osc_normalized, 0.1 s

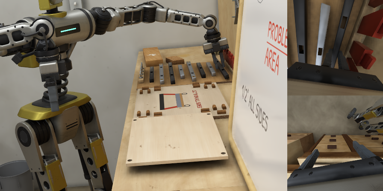R 359 -301 157, -1 0 -100, -77 64 1, 110. L 347 679 32, 14 10 -98, 78 60 17, 19. Base. Camera 1305 -1032 492, -62 73 -28, 78 62 -10

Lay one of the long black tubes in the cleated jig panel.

[0.000, 0.000, 0.000, 0.000, 0.000, 0.000, -1.00, 0.010, -0.035, 0.043, -0.002, 0.004, -0.001, 1.00, 0.000, 0.000, 0.000]
